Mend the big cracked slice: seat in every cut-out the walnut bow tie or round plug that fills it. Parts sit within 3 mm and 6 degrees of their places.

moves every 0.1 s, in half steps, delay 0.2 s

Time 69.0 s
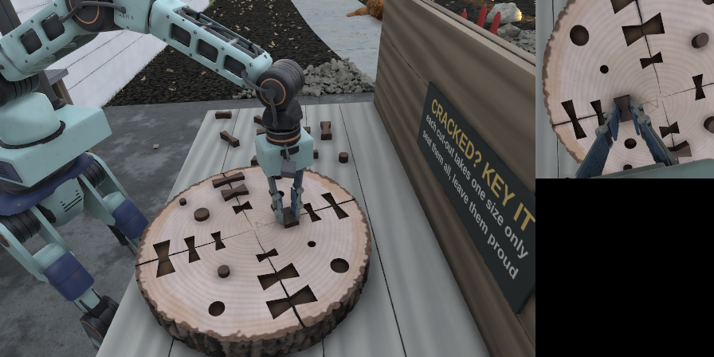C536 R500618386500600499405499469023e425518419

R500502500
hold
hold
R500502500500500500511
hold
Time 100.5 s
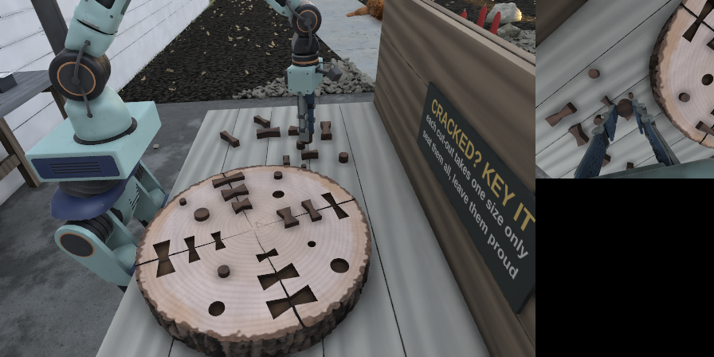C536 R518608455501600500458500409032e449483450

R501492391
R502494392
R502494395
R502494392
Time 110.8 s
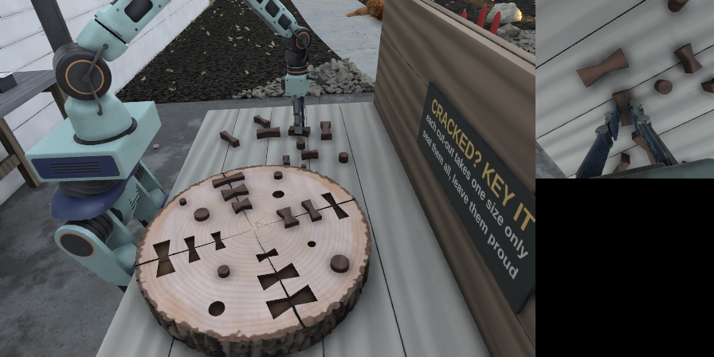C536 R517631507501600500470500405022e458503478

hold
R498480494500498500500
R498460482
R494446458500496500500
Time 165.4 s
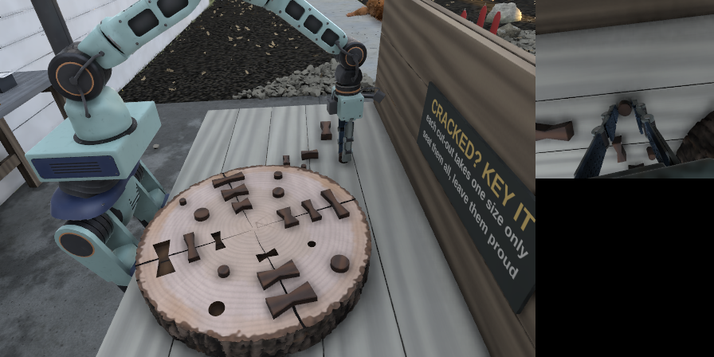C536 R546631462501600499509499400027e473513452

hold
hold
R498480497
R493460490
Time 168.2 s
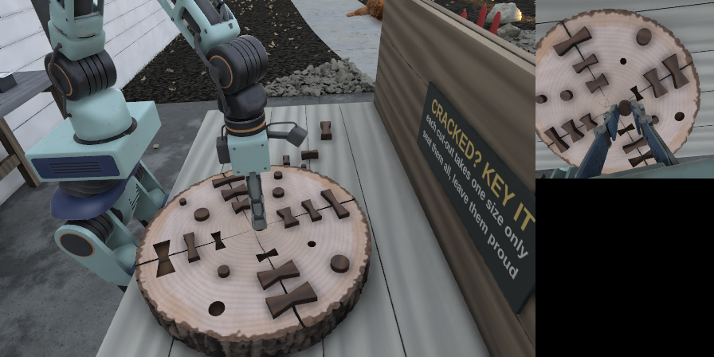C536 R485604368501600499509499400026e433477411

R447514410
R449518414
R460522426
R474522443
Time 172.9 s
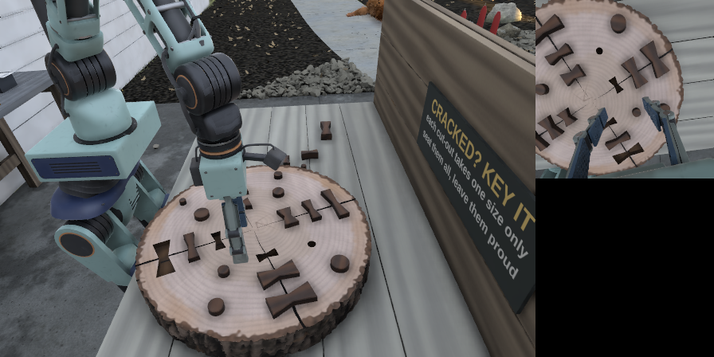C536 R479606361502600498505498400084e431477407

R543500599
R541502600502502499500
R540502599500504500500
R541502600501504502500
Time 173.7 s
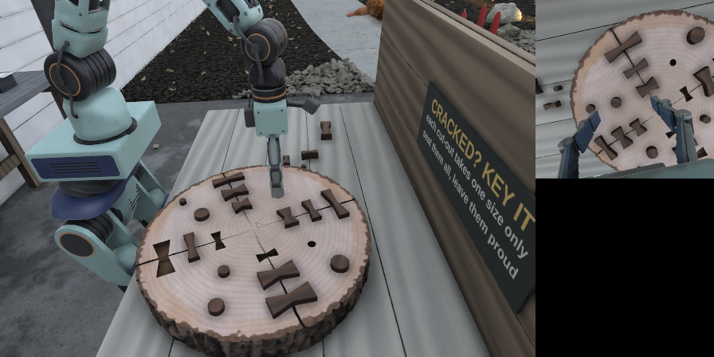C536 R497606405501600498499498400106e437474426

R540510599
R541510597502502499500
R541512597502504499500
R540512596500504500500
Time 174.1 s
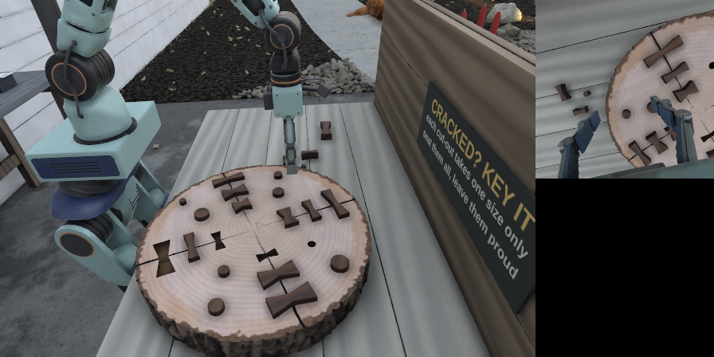C536 R506608427501600499497499400106e442477435

R541514597500502500500
R543516599502502499500
R541516597502504499500
R540516599502504499500
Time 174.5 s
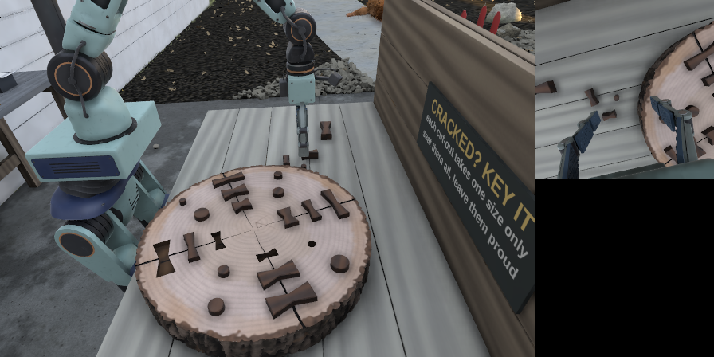C536 R515610448501600499495499400106e449482445

R541518597502504499500
R540520596
R541522597502502499500
R541522597500504500500
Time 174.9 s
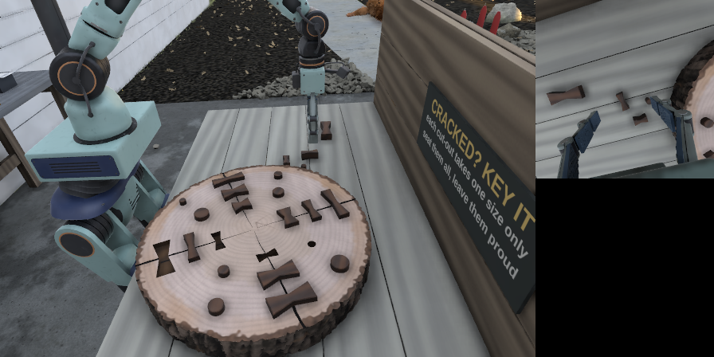C536 R523614467501600499492499400106e456489455

R540524596
R538528592502504499500
R532530580
R528528563
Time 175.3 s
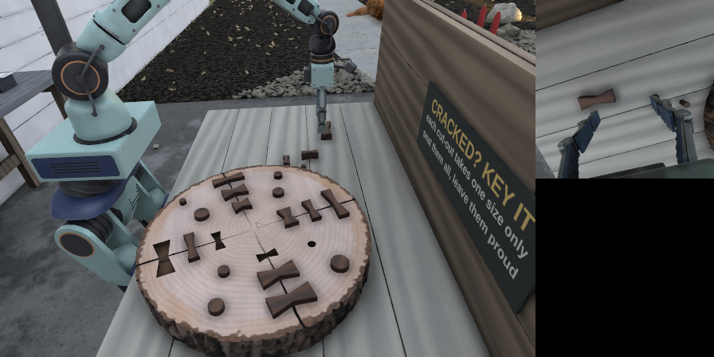C536 R533618488500600499490499401106e462502466

R520524544
R513520527501502497500
R506514513
R501508504
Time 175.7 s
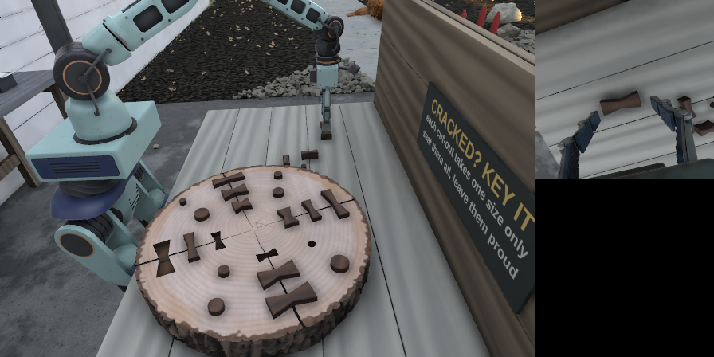C536 R539625504500600499488499401106e467514474

hold
hold
hold
hold
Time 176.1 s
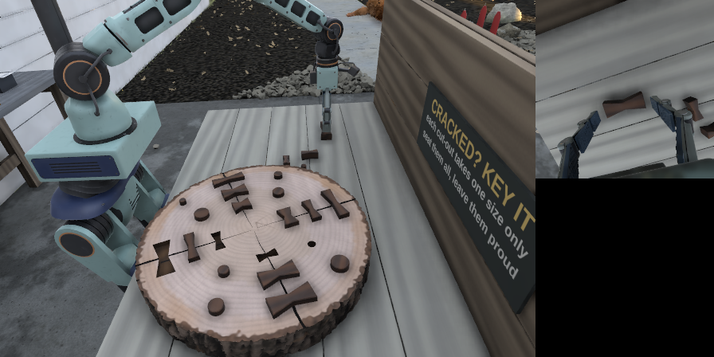C536 R539627505501600499487499401106e467516475

R503514501
R503526501
R501526502
R500518500503500501500
R500510500
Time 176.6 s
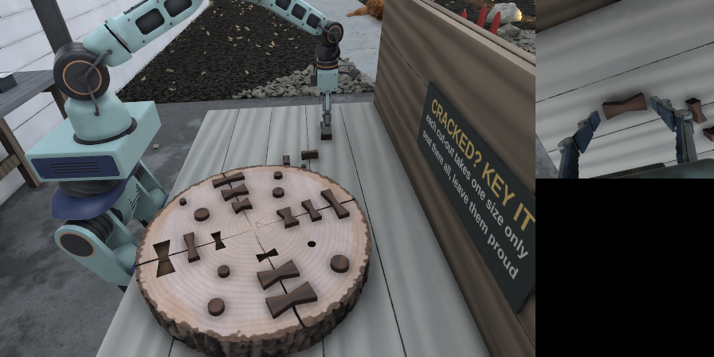C536 R540628505501600499487499401106e468518475

R500504500500500500500
hold
R500500500
hold
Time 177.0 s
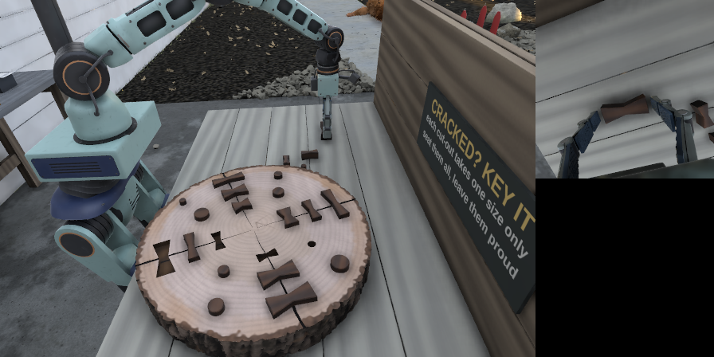C536 R540632505501600500487500401106e469519475

R500500500500500500460
R500500500500500500460
R500500500500500500460
R500500500500500500460
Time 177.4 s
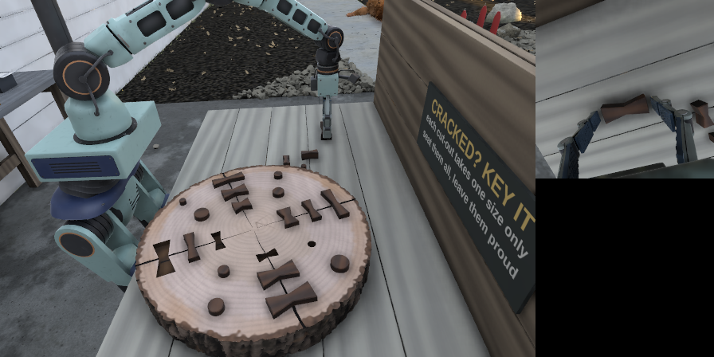C536 R540632505501600500487500401106e469519475

R500500500500500500460
R500500500500500500490
R500500500500500500490
R500500500500500500490
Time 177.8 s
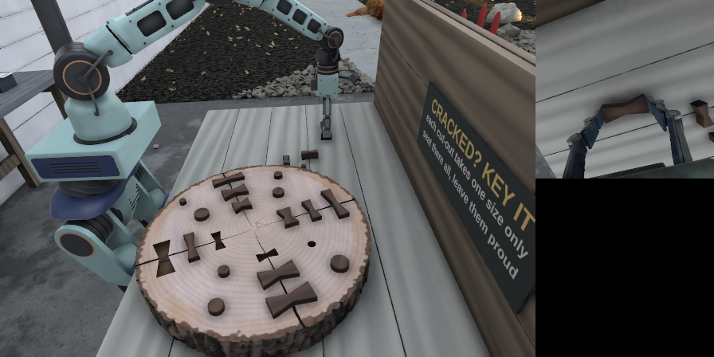C536 R540632505501600500487500401089e469519475

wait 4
R493484493
R485468481500498500500
R472454461500496500500
R456456445500494500500
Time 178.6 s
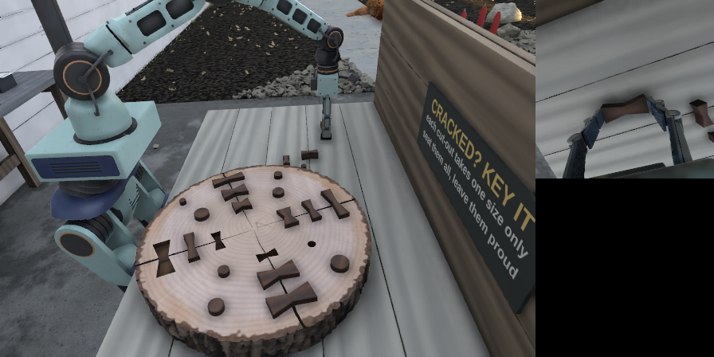C536 R540632505501600500487500401088e468518475

R445458433500494500500
R441462426499494503500
R439466423498494504500
R438470421498492501500
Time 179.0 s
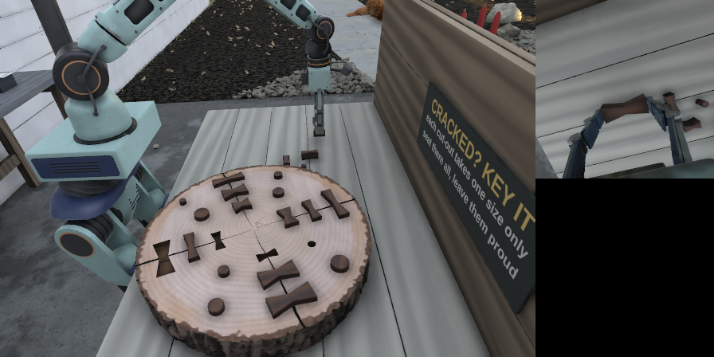C536 R530622493502600501491501400088e462502468

R436472420498492501500
R436474420499492503500
R436476420499494503500
R436478420498494501500
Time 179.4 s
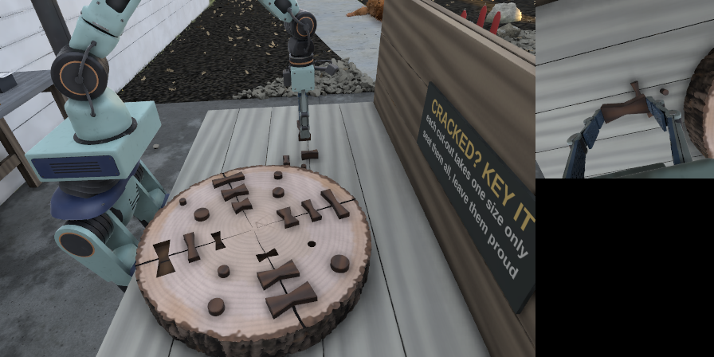C536 R518616479502600500496500400088e452487458

R438480419498492501500
R438482419499492503500
R438482419499494503500
R438482419498494501500
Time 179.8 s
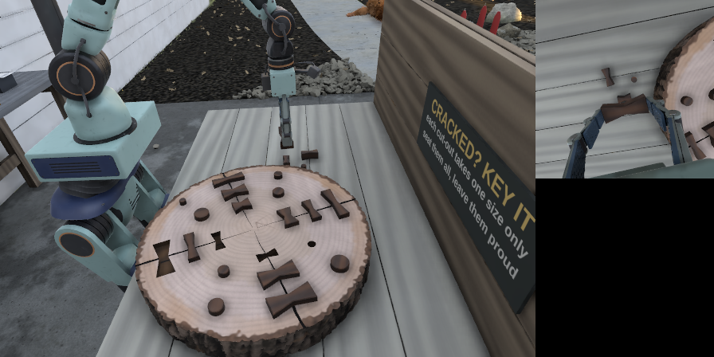C536 R503610459502600500502500400088e442477448

R435484418498492501500
R438486419498492501500
R437488417498494501500
R438488419499494503500
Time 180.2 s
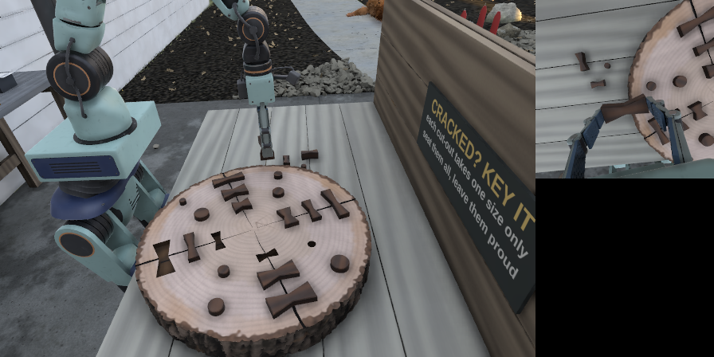C536 R489606441501600500508500400088e431470440

R438490419499492503500
R437490417498492501500
R438492419498494501500
R439494416498494501500
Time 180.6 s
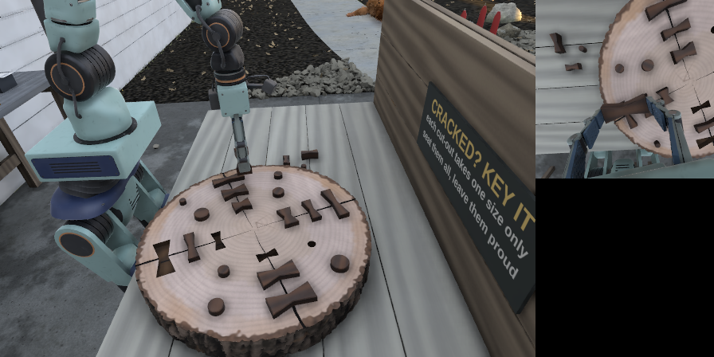C536 R476604425501600500513500401088e420466434

R439496413498492501500
R439496416498492501500
R439500416497492502500
R439502413497492502500
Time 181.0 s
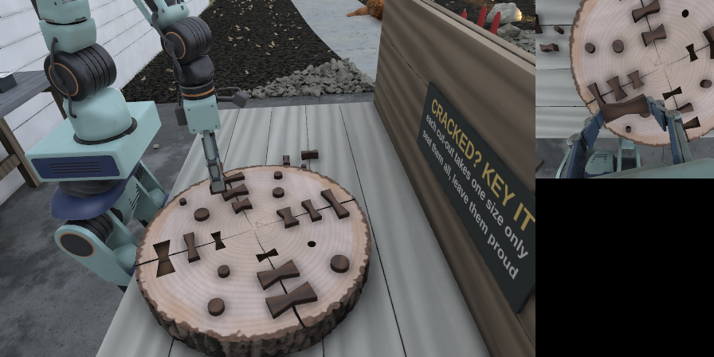C536 R461602404501600500519500402088e412464431

R442506414498492501500
R442510414498492501500
R445518414498492501500
R451524417498494501500
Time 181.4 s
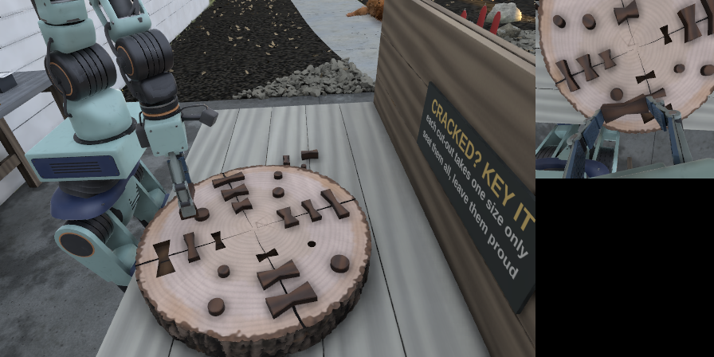C536 R447603385501600500525500403088e410464426

R465532430498494501500
R481538450
R494534473
R502524489498498501500
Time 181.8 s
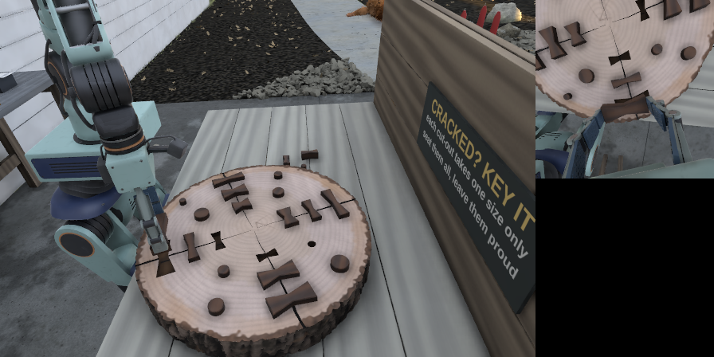C536 R436608368501600500530500405088e413467415

R503512498
R503506501
hold
hold
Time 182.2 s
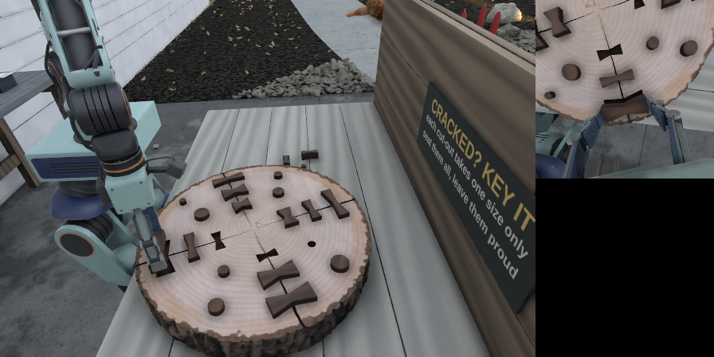C536 R436614364500600499532499405088e417470409

hold
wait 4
R506504501
R508510502499500498500e513506498
R506510501
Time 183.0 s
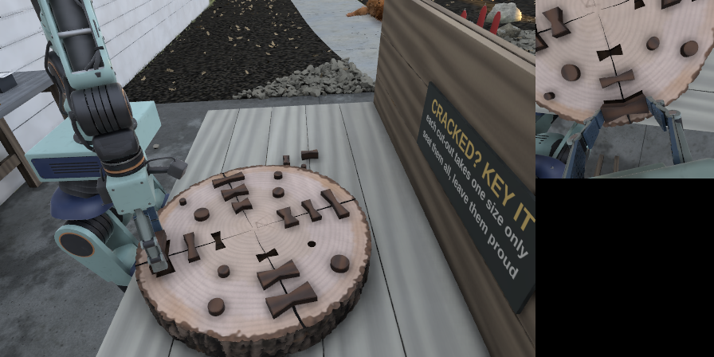C536 R436614364500600499531499405088e417471409

R501510502
R500512500
R500516500
R500518500
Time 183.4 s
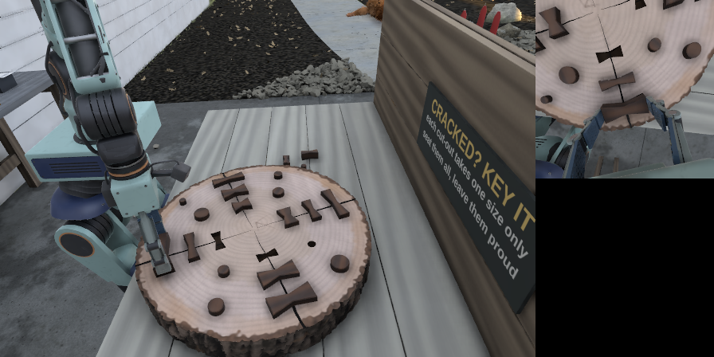C536 R437616365501600499531498405088e420472408

R500518500
R500508500
R500502500
hold
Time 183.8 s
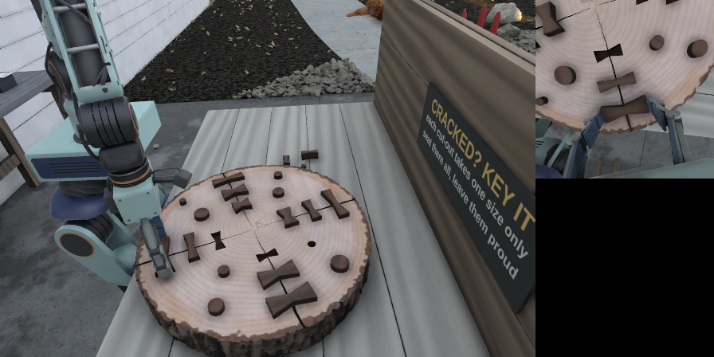C536 R437619365501600499531499405088e421473405

hold
R500502500500500500511
hold
hold
hold
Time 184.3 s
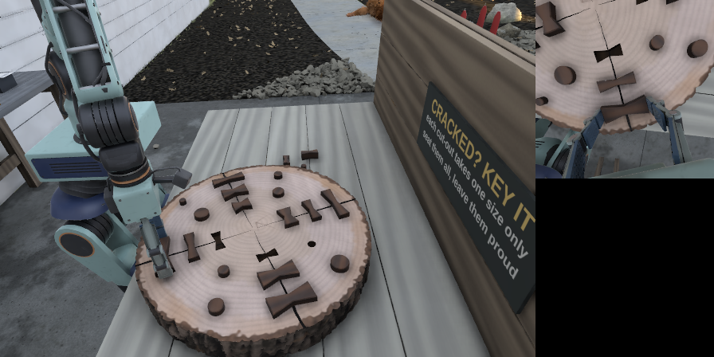C536 R437619365500600500531499405092e421473406

hold
hold
R505480504
R509460511
R523448528
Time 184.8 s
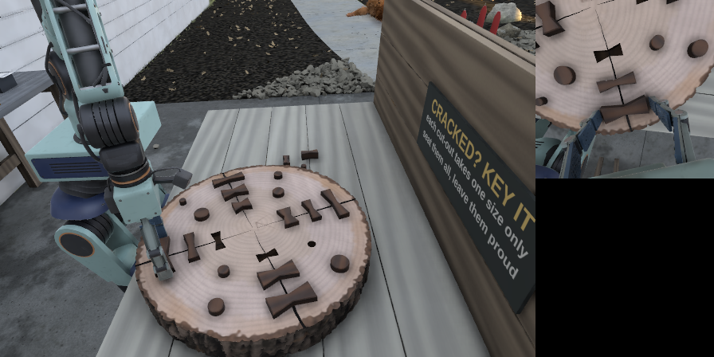C536 R437619365501600499531499405100e421473405

R539444544500500500460
R555450560500500500460
R564462570500498500460
R569472577501498502460
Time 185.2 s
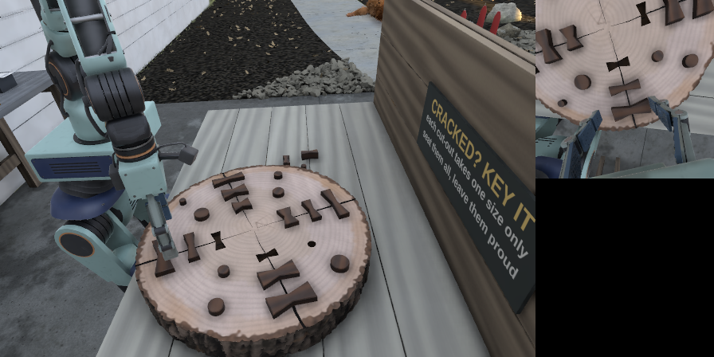C536 R442609370501600499531499405099e417468416

R570480578501500502460
R571486577502500499467
R571492580
R571496580
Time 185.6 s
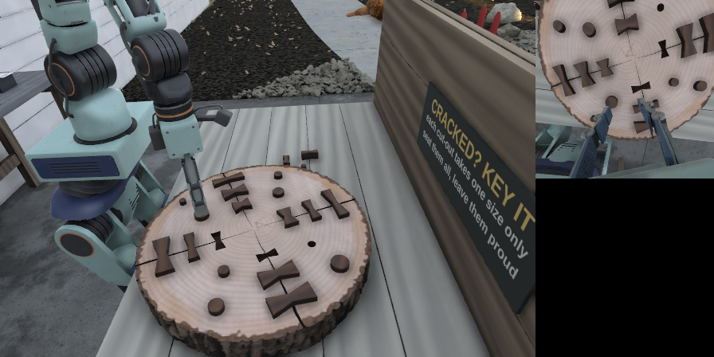C536 R457602387500600498532499405050e415465426

R570500578
R572504579502498499500
R571508577
R572512582
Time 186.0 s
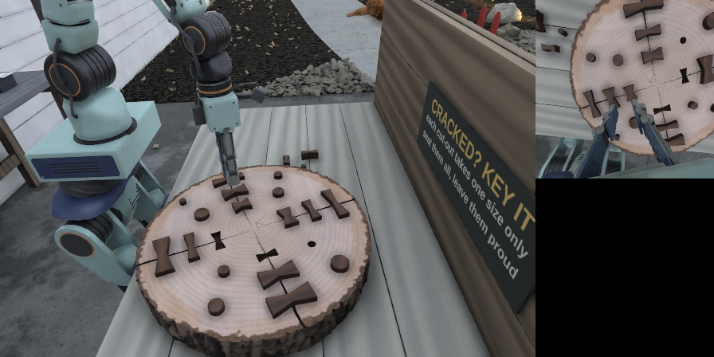C536 R473601404500600499532499405032e419466431

R571514580
R570518578
R567522575
R569528577502498499500
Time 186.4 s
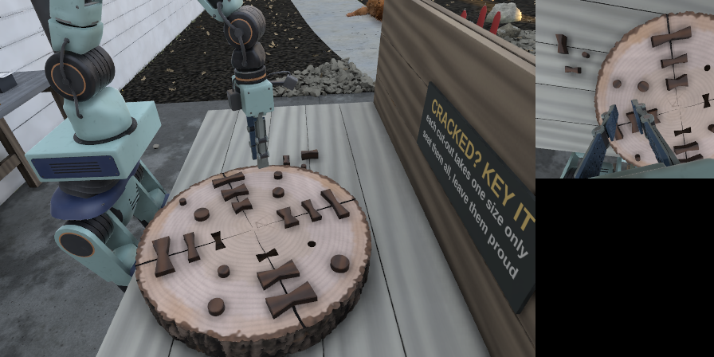C536 R489603422500600499533499406032e429470435

R567534575
R565544572
R559552566
R546554551
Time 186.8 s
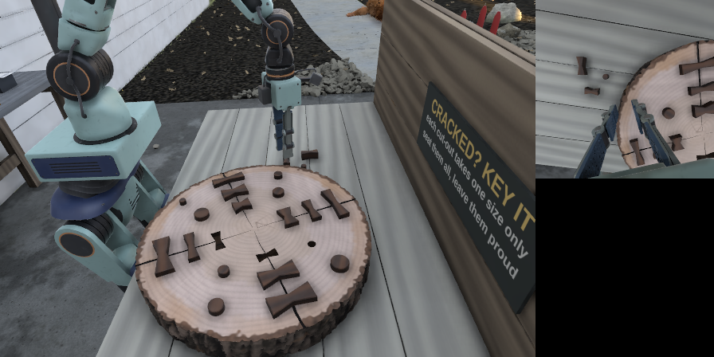C536 R502608436500600499534499406032e442477441

R532552536
R518544519
R508534509
R504520502
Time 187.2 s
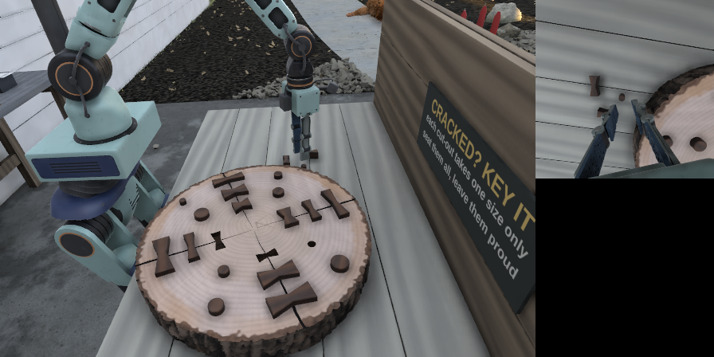C536 R514621450500600499534500406032e455487447

R500510500
hold
hold
hold
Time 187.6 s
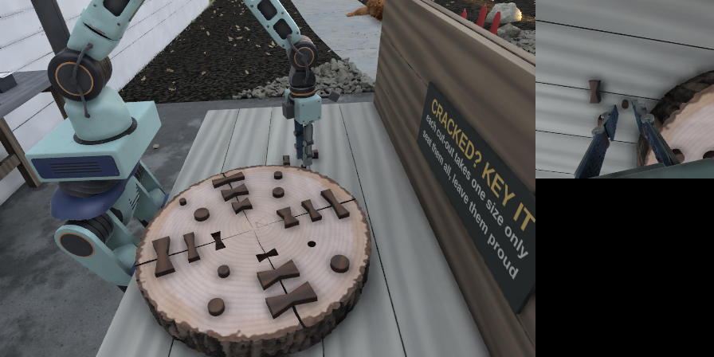C536 R515626452500600500534500406032e458490448

R502512499499500498500
R501524497
R499526498
R500518500
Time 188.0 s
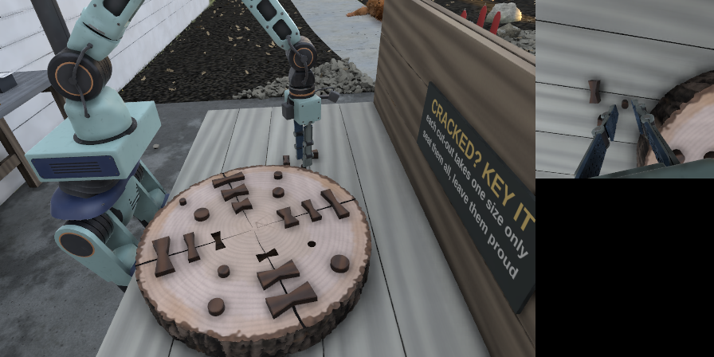C536 R515627452501600500534499406032e458490448

R500510500
R500504500
hold
R500500500500498500468
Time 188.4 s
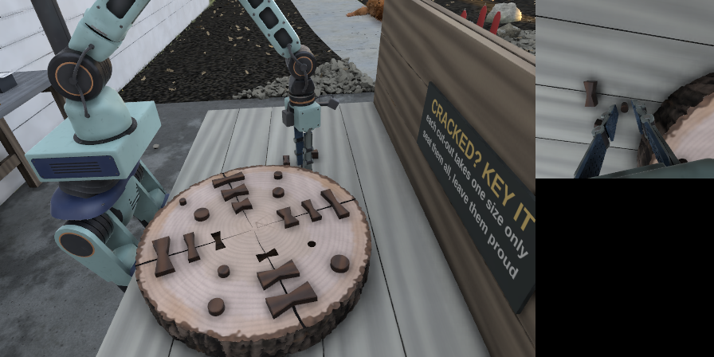C536 R516631451501600499534499406032e460493448

hold
hold
hold
hold
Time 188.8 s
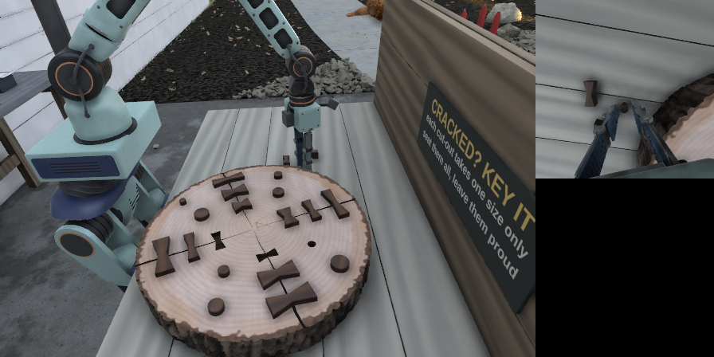C536 R515631451501600499535499406024e460493448

hold
hold
hold
R499480498
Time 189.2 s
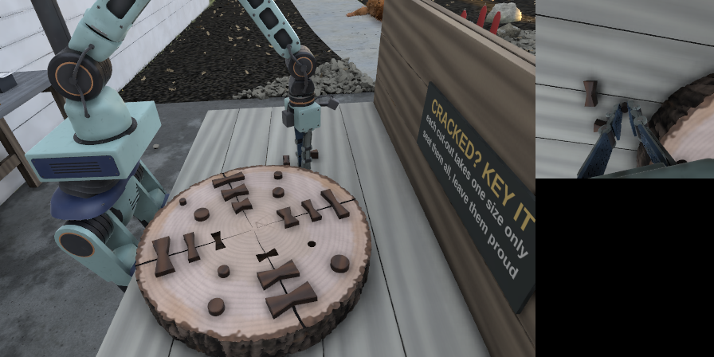C536 R515631451501600499535499406014e460493448

R498458494
R498436479
R494424463
R489420445
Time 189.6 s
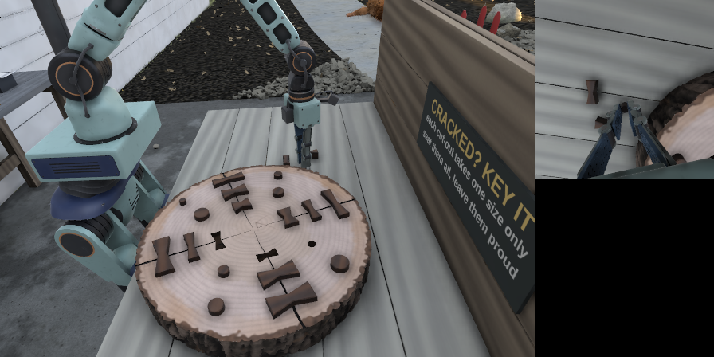C536 R515627451502600499535499406014e458490448

R488426428
R487438417
R485448409
R486458404
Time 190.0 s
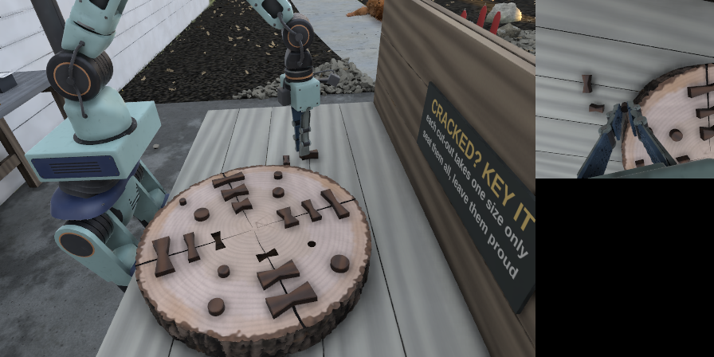C536 R513610439502600499535499406014e448481441

R484464397
R487474398
R488482397
R490488391
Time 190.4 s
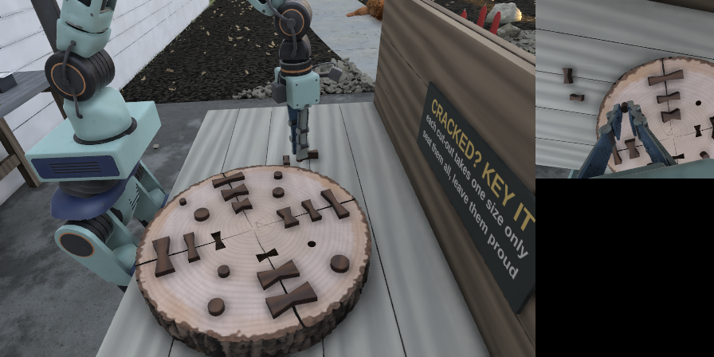C536 R510600418501600500535499406014e441476432

R488496392
R491506393
R495514392
R501530398
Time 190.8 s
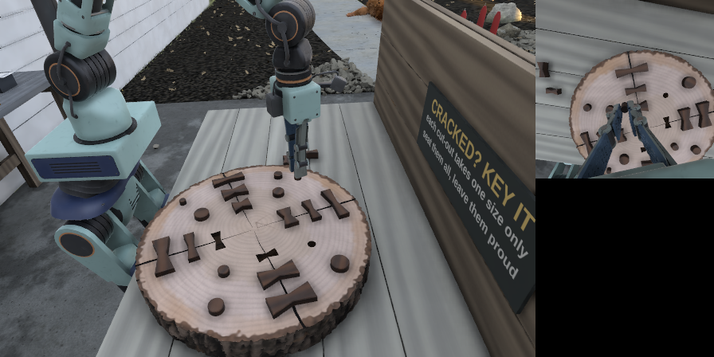C536 R507597395501600500535499406014e440477423

R507544406
R511550434e534540465
R515550458
R514540481
